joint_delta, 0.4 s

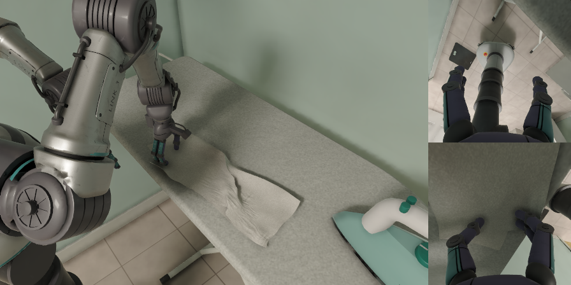R joints 137 3 10 112 -20 -27 -147, 318 -150 892, 1 0 -100, -99 16 -1, 40, tips 0 -26 96, 8 25 96, -8 26 96. L joints 117 3 69 114 109 63 11, 224 -29 927, 0 0 -100, 0 -100 0, 83, tips 0 50 96, 8 -49 97, -8 -49 97. Torso joints 309. Camera -152 -463 1404, 69 30 -66, 35 -94 -6

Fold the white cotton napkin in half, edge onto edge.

R494500498498498505500501t500500500i500501501m500499501 L500500500499500500500500
